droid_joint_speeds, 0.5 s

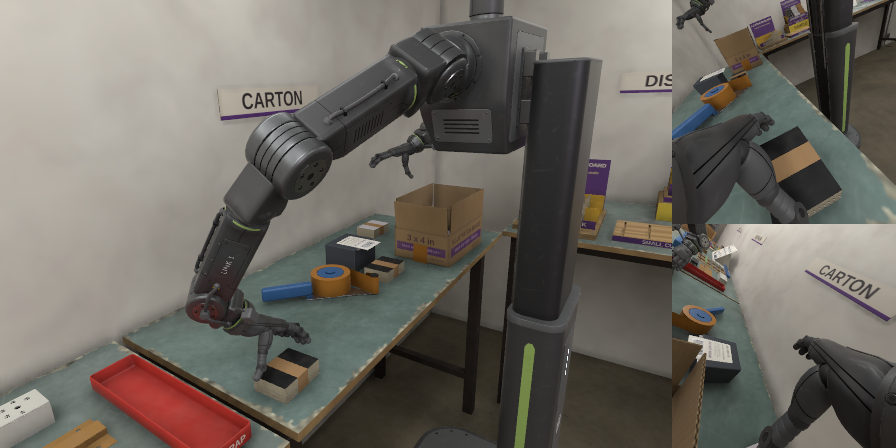R joints 34 85 -64 108 144 -22 -81, 442 -311 249, 21 25 -94, 61 72 33, 81, tips 13 -31 89, 18 110 90, 4 111 91, -11 111 88, -26 105 70. L joints 35 68 -91 64 135 -64 -114, 246 439 42, -36 1 -93, -5 100 3, 81, tips 12 31 88, 18 -111 89, 3 -111 91, -11 -111 88, -26 -104 71. Torso joints 899. Base. Camera -259 926 531, 58 -76 -30, -80 -59 -4

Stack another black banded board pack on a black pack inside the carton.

[0.00, 0.00, 0.00, 0.00, -0.01, 0.00, 0.01, 0.00, 0.000, 0.000, 0.000, 0.000, 0.000, 0.000, 0.000, 0.000, 0.000, 0.000, 0.000, 0.000, 0.000, 0.000, 0.000, -0.04, -0.09, 0.01, -0.16, 0.03, -0.03, -0.07, 0.00, 0.000, -0.019, 0.016, 0.000, 0.020, 0.017, 0.000, 0.022, 0.017, 0.000, 0.020, 0.017, 0.005, 0.021, 0.022, 0.000, 0.000, 0.000, 0.000]
